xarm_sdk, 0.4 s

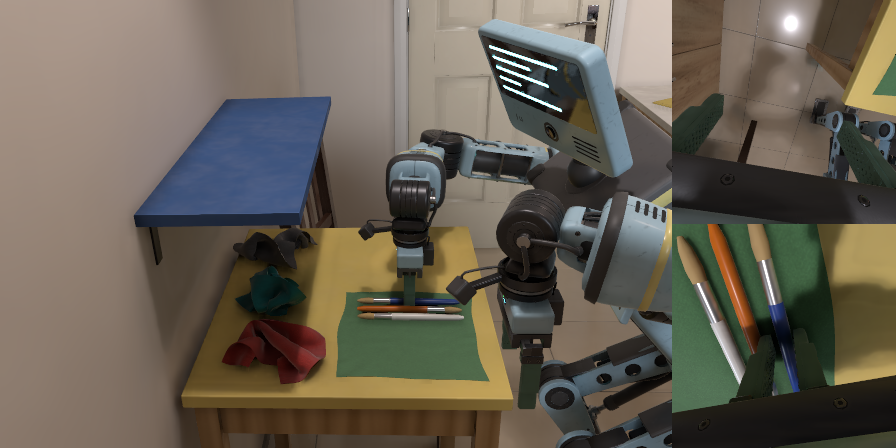R 517 57 20, 1 1 -100, -4 -100 -1, 20. L 391 453 159, 0 0 -100, 0 -100 0, 110. Base. Camera 561 1156 715, 8 -90 -44, -100 -6 -5
right.set_servo_cartesian([516.6, 57.0, 20.0, -179.5, -0.3, -2.1])
right.set_gripper_position(151)
left.set_servo_cartesian([390.7, 453.2, 159.0, 180.0, 0.0, 0.0])
left.set_gripper_position(850)
base.move(0.0, 0.0, 0.0)

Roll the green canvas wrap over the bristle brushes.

right.set_servo_cartesian([516.4, 47.6, 37.9, -179.4, -0.2, -2.1])
right.set_gripper_position(213)
left.set_servo_cartesian([390.6, 453.2, 159.1, 180.0, 0.0, 0.0])
base.move(-0.1, -0.2, 0.0)
